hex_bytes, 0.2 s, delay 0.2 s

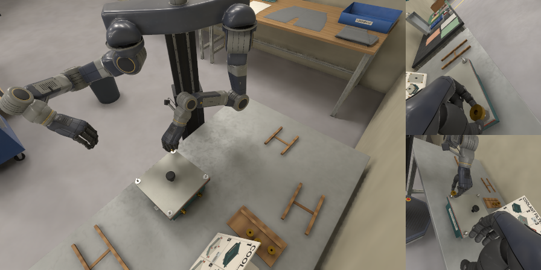R -468 595 498, -1 100 0, 100 1 -4, 40, tips 15 19 124, 21 74 126, 4 74 125, -13 75 122, -28 76 109. L -182 775 589, 0 100 0, 65 0 76, 13, tips 14 -28 124, 15 -67 125, 7 -45 63, -10 -43 56, -22 -42 51. Base. Camera 916, -4 76 65, 100 5 0

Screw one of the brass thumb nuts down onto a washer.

80080080080080080095E800800800800800800800800800800800800800800800807808809800800800FFF800800800800800800800800800800800800800800800800800800
